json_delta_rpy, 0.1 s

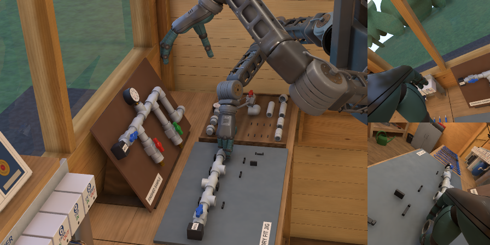R 405 -196 35, 0 0 -100, 33 94 0, 17, tips 15 25 124, 15 69 125, 6 45 63, -10 43 56. L 566 143 554, 0 0 -100, -100 0 0, 96, tips 15 12 123, 21 -106 124, 4 -106 125, -13 -107 122. Base. Camera 686 1536 1107, -6 -88 -47, -99 10 -5

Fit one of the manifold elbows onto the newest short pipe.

{"right": {"position": {"x": 0.5, "y": 0.5, "z": 0.6}, "grip": 0.01}}
